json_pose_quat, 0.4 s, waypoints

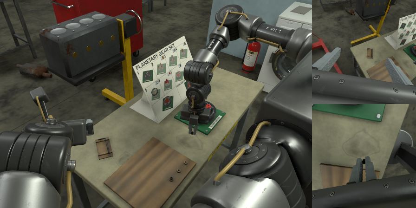R 417 -94 85, 0 0 -100, -89 -46 0, 8. L 491 382 403, 72 -40 -56, -53 -84 -8, 110. Base. Camera 45 527 821, 53 -56 -64, -72 -69 1
{"right": {"position": [0.417, -0.094, 0.085], "rotation": [0.000, -0.855, 0.519, 0.001], "gripper": 0.008}, "left": {"position": [0.491, 0.382, 0.403], "rotation": [0.094, 0.844, -0.264, 0.458], "gripper": 0.110}, "base": [0.000, 0.000, 0.000]}

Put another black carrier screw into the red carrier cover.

{"right": {"position": [0.444, -0.167, 0.098], "rotation": [-0.001, -0.949, 0.315, 0.001], "gripper": 0.000}}
